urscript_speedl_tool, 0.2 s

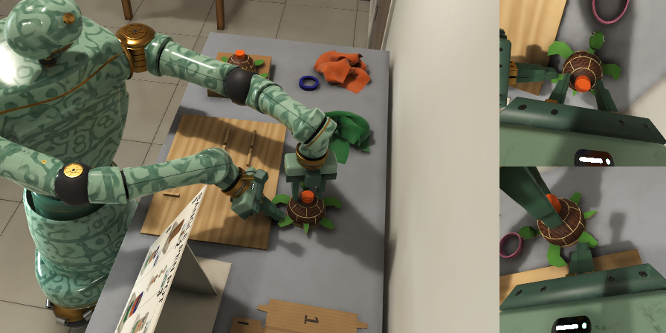R 62 1026 778, 70 70 -12, -17 0 -99, 0. L 131 977 801, 1 100 1, 100 -1 8, 46. Base. Camera 1047, 0 74 67, 100 0 0

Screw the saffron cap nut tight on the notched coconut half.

speedl(in_tool([0.000, 0.000, 0.000, 0.00, 0.00, 0.00]), a=5) # right
rq_move(255) # right
speedl(in_tool([0.000, 0.000, 0.000, 0.00, 0.00, 0.00]), a=5) # left
rq_move(149) # left
set_base([0.000, 0.000, 0.00])
